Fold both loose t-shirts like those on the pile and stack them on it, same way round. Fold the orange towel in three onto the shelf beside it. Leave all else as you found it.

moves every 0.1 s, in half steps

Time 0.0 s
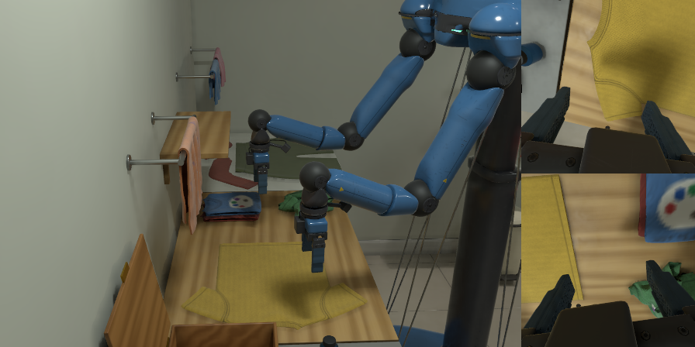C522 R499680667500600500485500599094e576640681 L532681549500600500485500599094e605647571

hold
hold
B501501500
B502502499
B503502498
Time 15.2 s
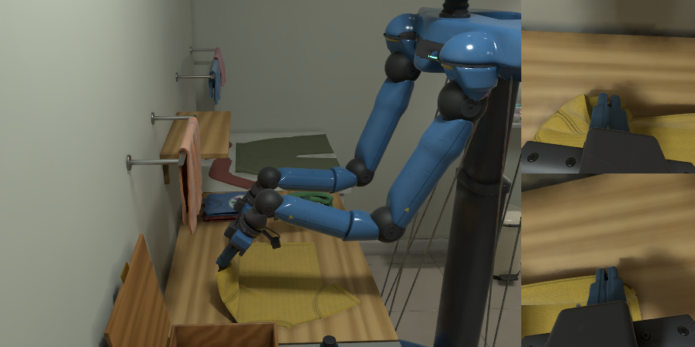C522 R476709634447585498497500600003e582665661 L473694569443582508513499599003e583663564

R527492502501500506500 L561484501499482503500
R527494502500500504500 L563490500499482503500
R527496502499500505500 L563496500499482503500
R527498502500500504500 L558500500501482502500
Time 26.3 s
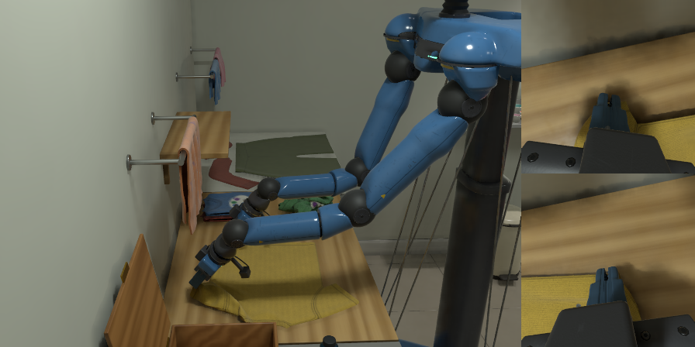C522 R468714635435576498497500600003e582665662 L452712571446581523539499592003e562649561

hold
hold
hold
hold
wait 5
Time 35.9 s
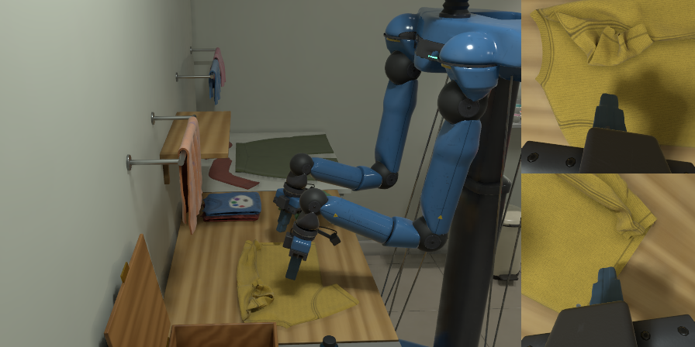C522 R515707637473596494428484568000e603671668 L519706568475597495518510598000e610671565

R474506499510466497500 L468504498498534492500
R474506499510464497500 L467504496496534493500
R474504499510464497500 L466504497496534493500
R474504499510466497500 L467504499496534493500
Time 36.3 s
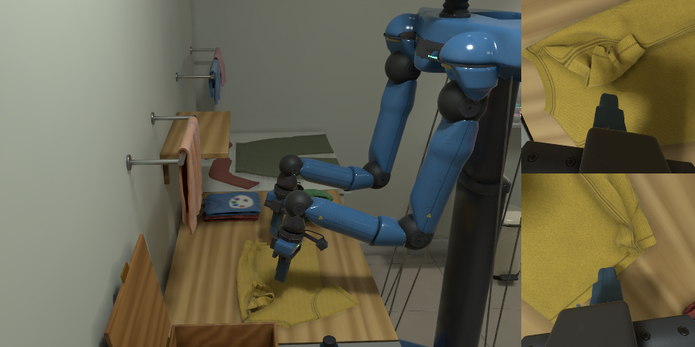C522 R509708637478597494412482545000e596669666 L511707567480598498543510590000e601669565

R474504499508466498500 L468504498496532493500
R471504499506466499500 L468504498496532493500
R468506498506466499500 L467504499494532494500
R469508500508468498500 L467504499495530496500
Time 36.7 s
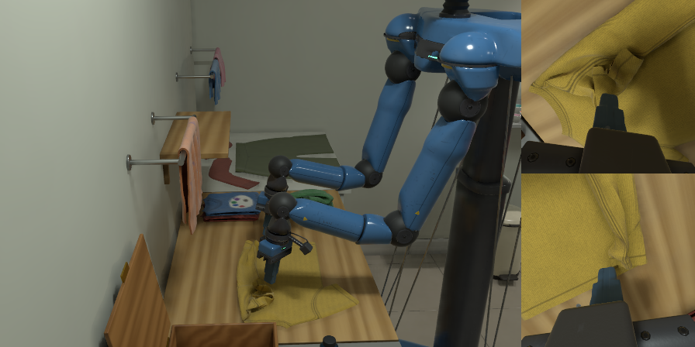C522 R504709637481598494404482522000e588668664 L505708567485599500563510577000e591666565

R469506500506468499500 L467504499495528496500
R471506499506470499500 L468506498495528496500
R471508499506472499500 L471506499495528496500
R474508499506474499500 L473506498495526496500
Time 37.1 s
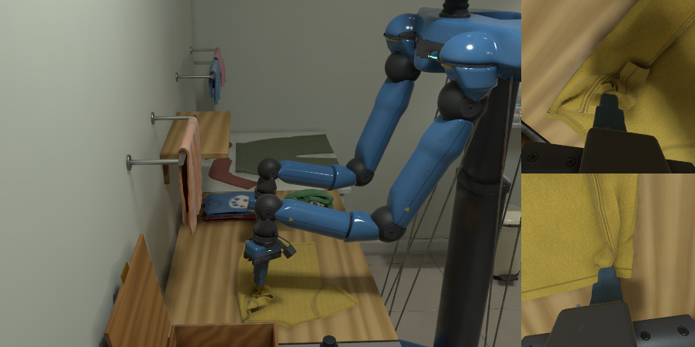C522 R496711636484599495401484495000e581665662 L497710567489599499580510559000e583663566

R477508500504474500500 L474506499496524498500
R481508500504476500500 L477506500496522498500
R483508499504480500500 L480508498496520498500
R486508499503482498500 L483508499498518497500
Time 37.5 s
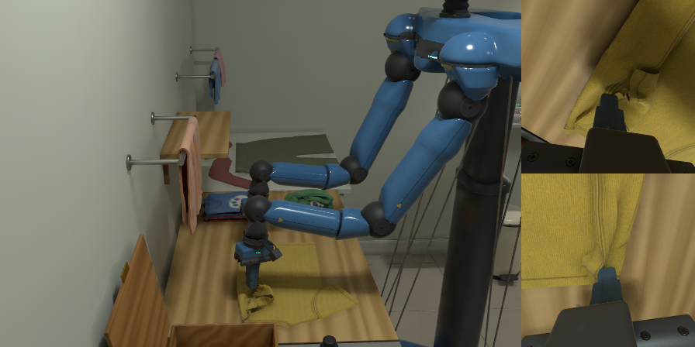C522 R491713636486599496404485477000e576663661 L492712566491600497589509544000e577660566

R488508500504484495500 L486508499498516497500
R491510501503488493500 L486514499500512496500
R493510500503490493500 L490518499501510495500
R497508499 L496510500502506496500
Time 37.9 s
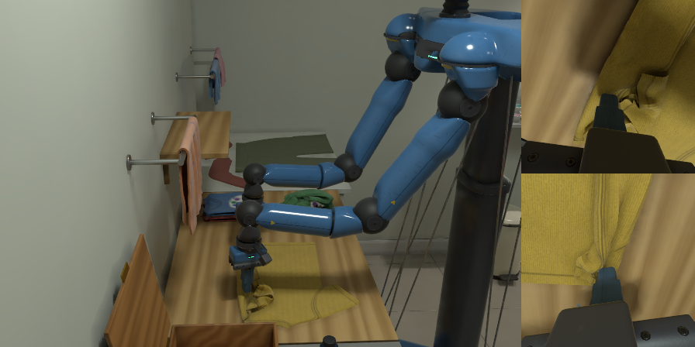C522 R489716636491600497406490467000e571660660 L489715566495600498594506534000e572657566

hold
R503498501500500500500
L502498499
hold
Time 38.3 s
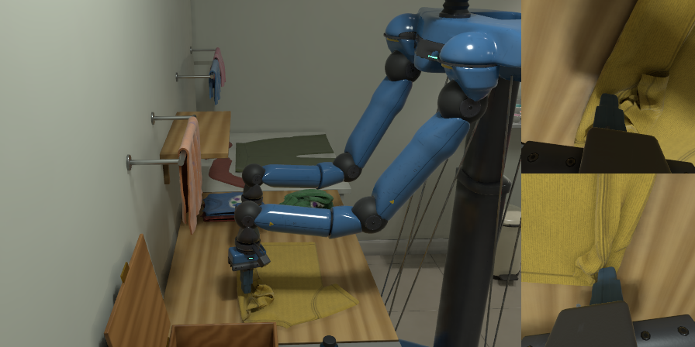C522 R489716636491600497406491466000e571660660 L489715566495600499594505534000e571656566

hold
R497504499501500497500 L500506500
R498508501 L501510502501500497500
R498512501501500495500 L501512502
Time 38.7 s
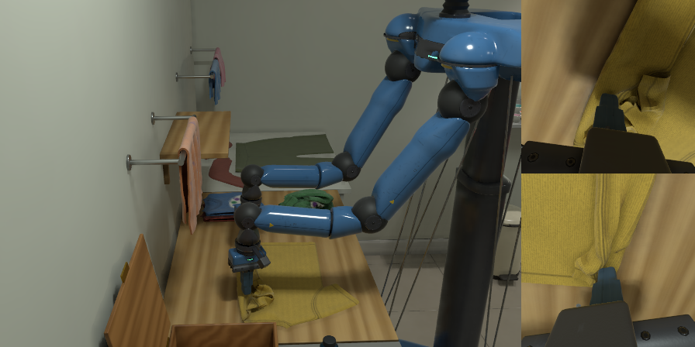C522 R489717636492600498406492466000e570660660 L489717566496600499594504534000e571656565

R501516502503500493500 L501514502501500497500
R498514501503500493500 L499516503501500495500
R498514501503500493500 L498516501
R498512501501500495500 L500514500501500497500
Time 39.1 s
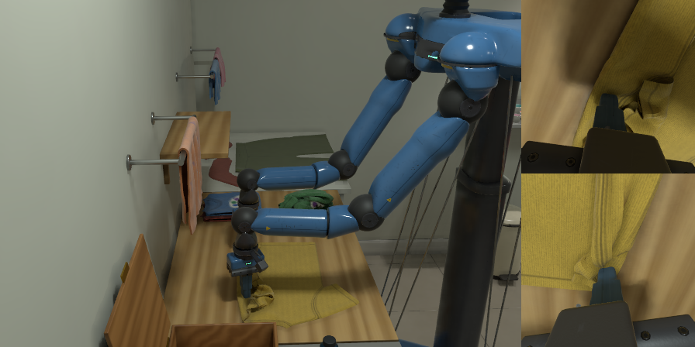C522 R489720636497600499406497466000e567657659 L488720567499600500594501534000e569655565

R500510500501500495514 L503512501502500496514
R504506502502500492509 L505506504505500492510
R509504504504500488518 L509502504504500488520
R510502505 L511500503
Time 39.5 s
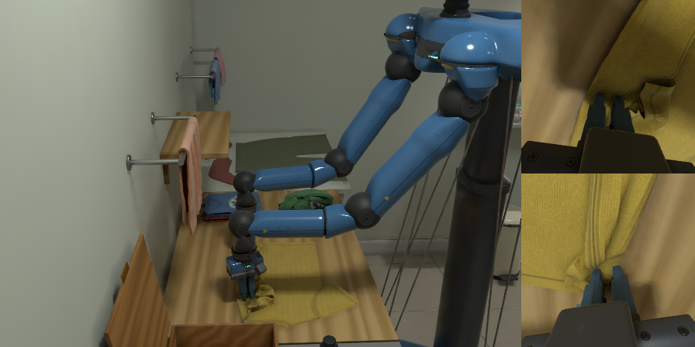C522 R489722637504600502406504466014e563655658 L490722567505600502594495534014e566652565

R509502504501500497513 L511500503501500497517
R511502503 L512500504
R512500504500500500528 L513500506500500500528
R512500504 L512500504
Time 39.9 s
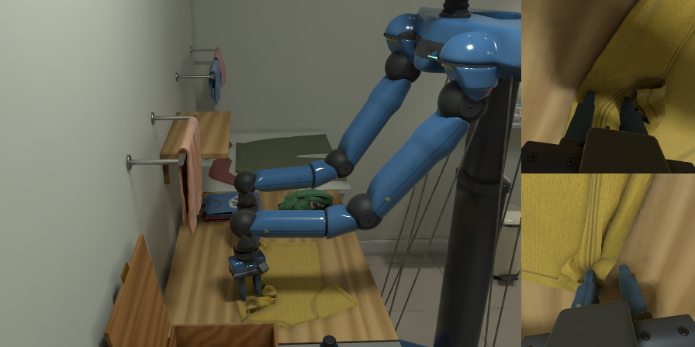C522 R491722637505600502406506466029e565656658 L492721568506600503594494534034e568654565

R510500505501500502509 L511502503499500503511
R509500504 L511502503
R509502504499500503509 L512502504498500501510
R509500504 L512502504498498501500
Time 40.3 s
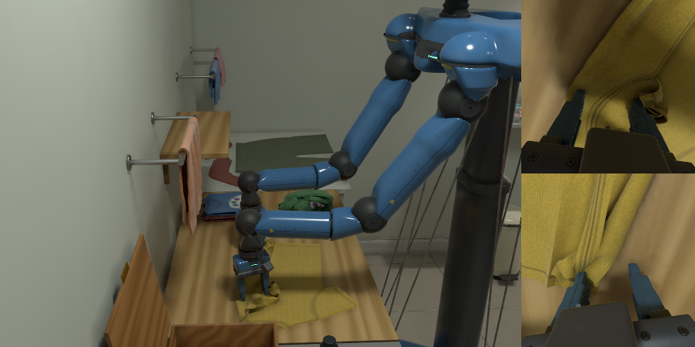C522 R493721638504600502406505466052e568658659 L494721569504600502594495533058e572656566

R511500503498500501509 L511500503498498501510
R509500504 L513502502500500500500
R509502504501500502509 L511502503501500502511
R509502504 L511502503
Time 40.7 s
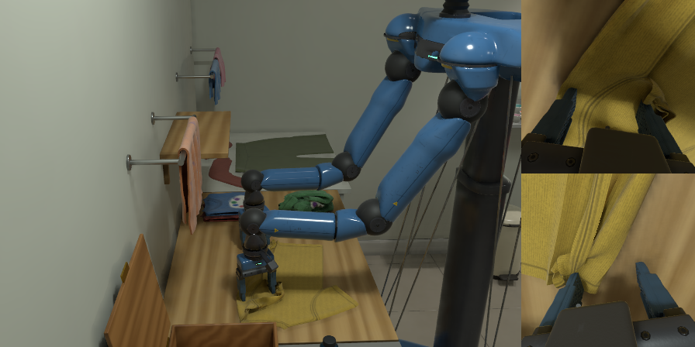C522 R495721639503600501406503466069e571660660 L497721570503600502594497534078e575659566

R511500503500500500509 L511500503500500500510
R509500504498500501500 L512500504
R509500504 L509502504498500501500
L507502503
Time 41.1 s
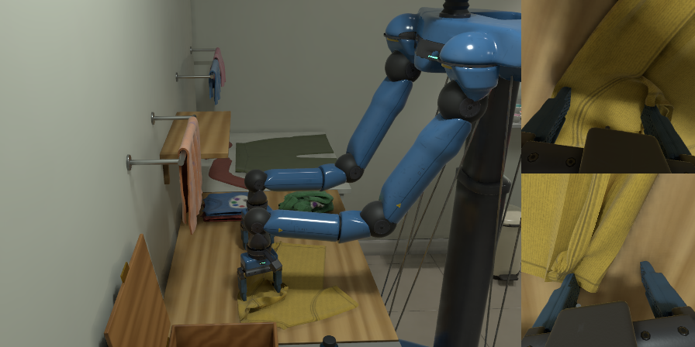C522 R498722640502600501406502466080e573661661 L499721570502600501594498534092e578660566

hold
hold
hold
R500494500 L500492500
